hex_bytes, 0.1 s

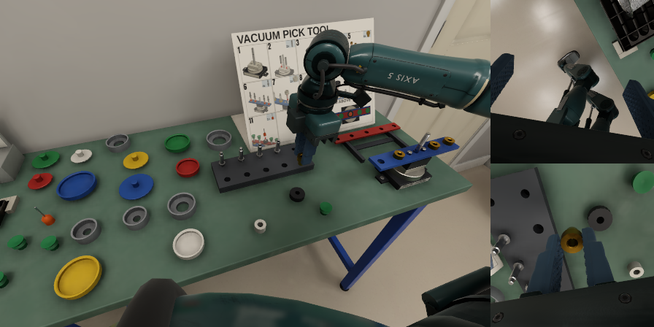R 125 353 380, 0 100 0, 32 0 -95, 21. L -524 237 -18, -1 100 1, 46 0 89, 110. Base. Head -18 45. Camera 454, 0 71 71, 100 0 0

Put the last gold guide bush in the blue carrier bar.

91685B7D3800800800FFF800800800800800800000800800800800800
